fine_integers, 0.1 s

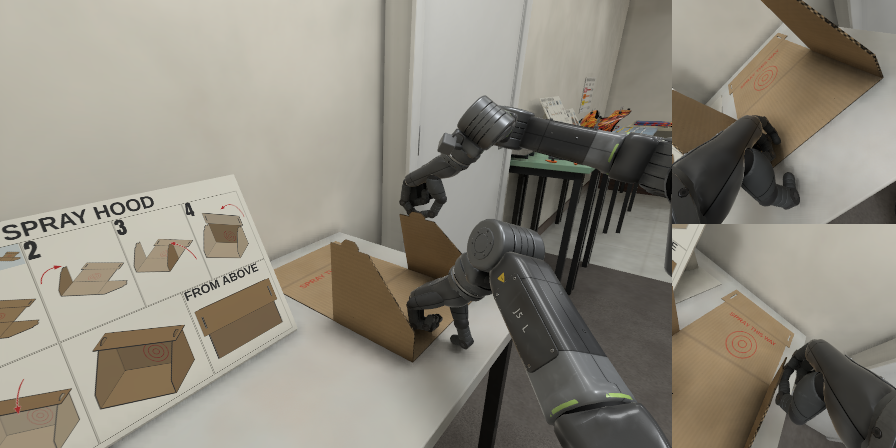R 514 -171 947, 1 1 -100, 87 -49 0, 0, tips 17 41 106, 20 50 107, 6 45 63, -10 43 56, -22 42 51. L 475 16 801, -5 4 -100, -81 58 6, 29, tips 16 -16 107, 16 -77 107, 6 -44 74, -10 -41 66, -21 -39 59. Camera 521 544 1202, 22 -91 -35, -97 -22 -3
51380,-17149,94677,-27065,-15794,-230,0,1729,4096,10633,1953,5045,10743,621,4487,6265,-990,4337,5577,-2182,4185,5090,47457,1648,80070,14289,-27695,-841,2937,1603,-1611,10699,1600,-7736,10734,596,-4359,7399,-973,-4050,6567,-2141,-3881,5938

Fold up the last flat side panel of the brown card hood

53522,-13425,92821,-26867,-15664,-714,0,2024,5642,9583,2246,3607,9694,616,4410,6330,-1002,4364,5562,-2114,4097,5169,47422,1739,79620,14293,-27642,-1036,3176,1644,-1563,10739,1511,-8131,10943,578,-4357,7407,-974,-4054,6583,-2078,-3881,5868
